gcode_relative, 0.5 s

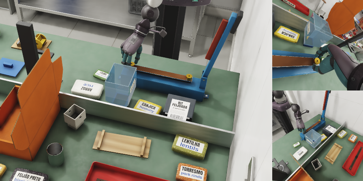R 552 -221 923, 2 -2 -100, 74 -68 2, 30, tips 15 24 125, 23 69 126, 6 69 125, -10 41 63, -22 39 57. Base. Camera 1840 -242 2055, -70 2 -71, 0 100 4

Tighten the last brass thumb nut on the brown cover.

G91 G1 X0.1 Y-0.2 Z-0.1 A0.2 B0.0 C33.7 S30.0
M100 (ring) 0.0 0.0 1.1
M100 (little) 0.4 0.0 1.2
